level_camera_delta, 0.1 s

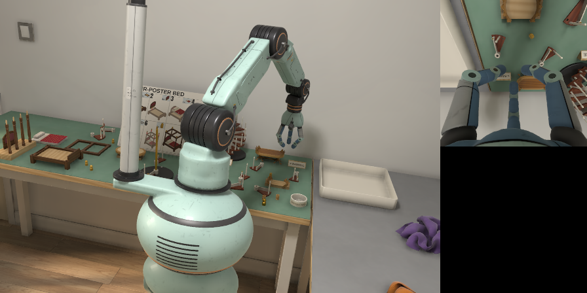R 341 642 1608, 1 100 7, -74 -4 67, 31, tips 0 -24 146, 20 12 147, -20 12 147. Base. Camera 795, 3 39 92, 100 -8 0

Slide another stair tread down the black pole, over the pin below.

R543520507494514502501t500500501i500500500m500500500
